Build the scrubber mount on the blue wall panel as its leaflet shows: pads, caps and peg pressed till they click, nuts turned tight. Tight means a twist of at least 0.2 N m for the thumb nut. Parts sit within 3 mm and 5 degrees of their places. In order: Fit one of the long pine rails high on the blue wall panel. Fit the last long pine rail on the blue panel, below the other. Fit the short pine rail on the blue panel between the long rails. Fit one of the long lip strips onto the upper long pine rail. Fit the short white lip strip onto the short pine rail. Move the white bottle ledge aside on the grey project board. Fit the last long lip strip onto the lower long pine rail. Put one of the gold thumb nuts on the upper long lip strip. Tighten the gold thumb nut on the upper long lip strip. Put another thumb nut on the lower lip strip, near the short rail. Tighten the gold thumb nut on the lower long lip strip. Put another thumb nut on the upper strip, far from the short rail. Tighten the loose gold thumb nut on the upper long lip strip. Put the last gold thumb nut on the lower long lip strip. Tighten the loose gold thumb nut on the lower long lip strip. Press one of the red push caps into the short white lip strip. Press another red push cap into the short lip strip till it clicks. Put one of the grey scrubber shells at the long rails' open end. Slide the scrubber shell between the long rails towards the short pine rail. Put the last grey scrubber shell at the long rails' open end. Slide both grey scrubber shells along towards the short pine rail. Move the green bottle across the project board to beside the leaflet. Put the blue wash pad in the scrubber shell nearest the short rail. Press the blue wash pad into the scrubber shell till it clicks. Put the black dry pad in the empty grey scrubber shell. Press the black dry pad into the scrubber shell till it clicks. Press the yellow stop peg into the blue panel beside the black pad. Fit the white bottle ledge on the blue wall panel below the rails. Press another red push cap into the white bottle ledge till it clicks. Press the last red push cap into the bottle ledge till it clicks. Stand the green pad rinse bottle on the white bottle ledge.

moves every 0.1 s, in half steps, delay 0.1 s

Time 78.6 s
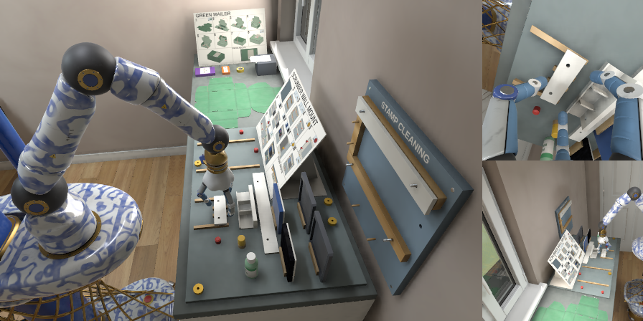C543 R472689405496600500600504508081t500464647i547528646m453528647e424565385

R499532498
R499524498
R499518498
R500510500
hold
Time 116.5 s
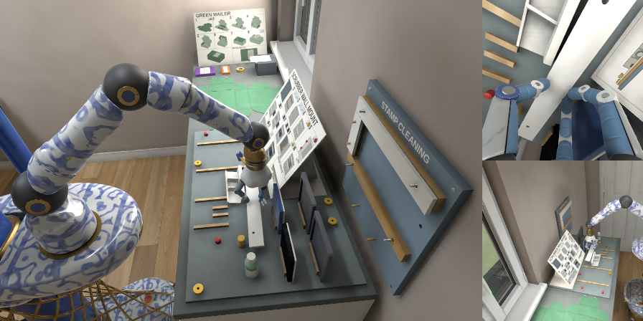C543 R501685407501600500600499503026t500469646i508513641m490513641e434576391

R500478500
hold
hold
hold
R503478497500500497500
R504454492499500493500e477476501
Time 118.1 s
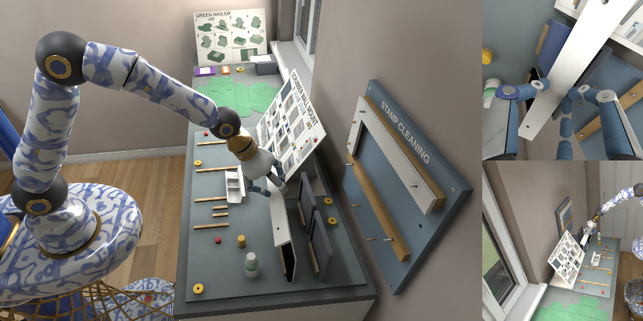C543 R517654386556583498583444504026t500469646i508513641m490513641e413557382

R539478463501498460500
R542480466504500461500
R544482469504498461500
R545484470504498461500
R547488472504496461500
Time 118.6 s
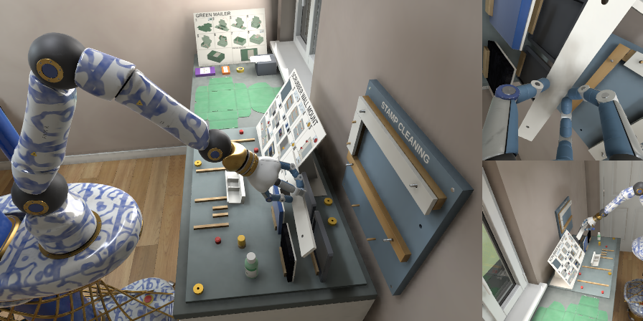C543 R528648377581558501558419503026t500469646i508513641m491513641e416558377

R551488474504496461500
R556490477504494461500
R564492481504494461500
R574496486504494461500
R579498492504496463500
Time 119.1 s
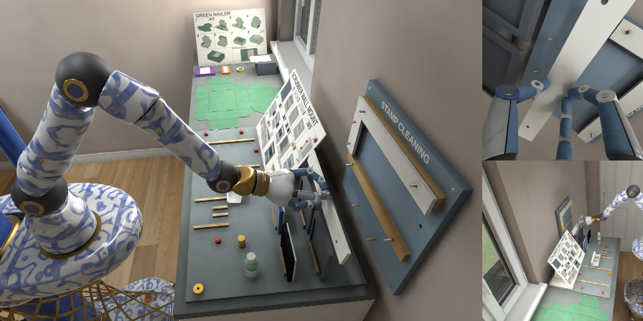C543 R544644371596527506527404502026t500469646i508513641m491513641e430568373

R570502497502496475500
R552502501501498486500
R528502503
R510502502
hold
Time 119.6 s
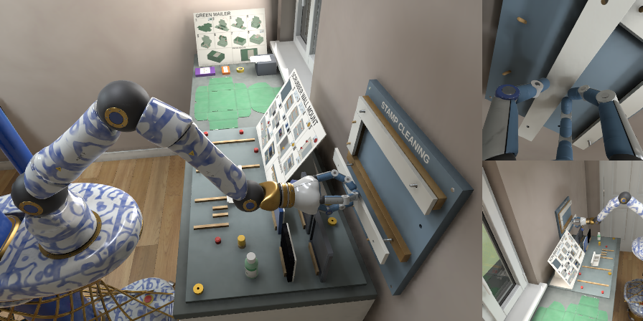C543 R558643371599511508511401501026t500469646i508513641m491513641e439577372

hold
hold
hold
R507498499500498503500
R514498499501498507500
R516498500
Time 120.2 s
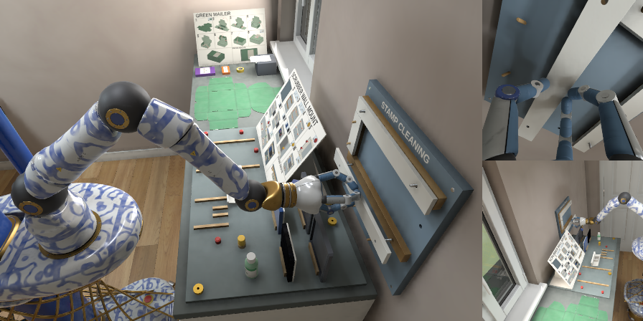C543 R559643370599514509514401501026t500469646i508513641m491513641e439577371

R511498501
R510498502
R511498501
hold
R503500500
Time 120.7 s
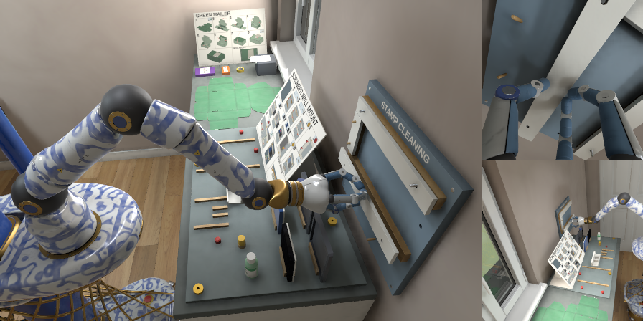C543 R562643371599515509515401501026t500469646i508513641m491513640e440579371

hold
hold
R510500502
R518500503498500501500
R517500502
R508500501
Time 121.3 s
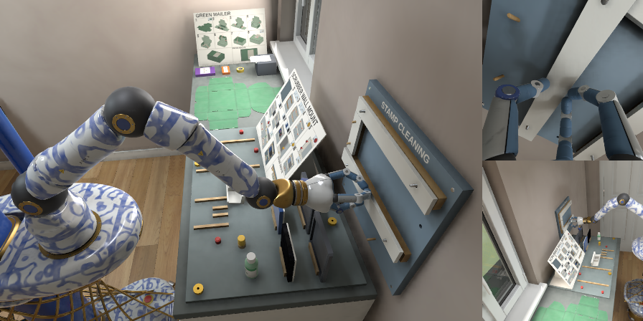C543 R565643371598515509515401501026t500469646i508513640m491513640e441580371

R503498500
R503498500
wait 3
R500500500
hold
hold
Ri496491496m505491496
